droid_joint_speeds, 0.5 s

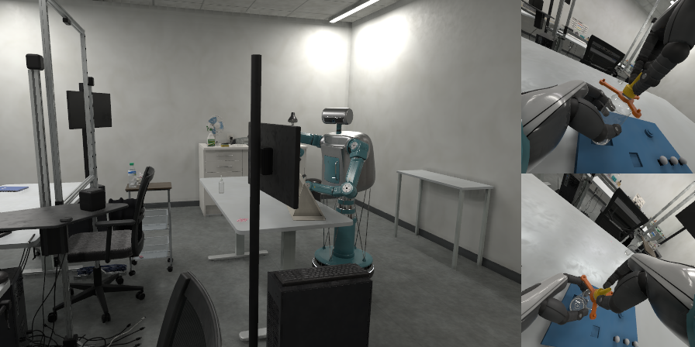R joints 115 23 -115 119 58 -85 123, 489 -100 142, 1 1 -100, 93 -36 0, 7, tips 15 31 124, 15 63 125, 6 42 73. L joints 32 17 -56 97 7 -21 98, 489 -98 58, 5 -94 -34, -100 -5 0, 27, tips 15 -26 124, 24 -67 125, 6 -68 125. Torso joints 239. Base. Camera 1636 2289 626, -37 -91 -17, -93 37 1

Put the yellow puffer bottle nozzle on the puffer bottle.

[0.17, 0.48, -0.32, 0.00, -0.04, 1.46, -1.88, 0.93, 0.000, 0.000, 0.000, 0.000, 0.000, 0.000, 0.000, 0.002, 0.003, -0.01, 0.00, 0.00, -0.04, 0.00, 0.04, 0.00, 0.88, 0.000, 0.000, 0.000, 0.000, 0.000, 0.000, 0.000, 0.000, 0.000, 0.009, 0.000, 0.000, 0.000]
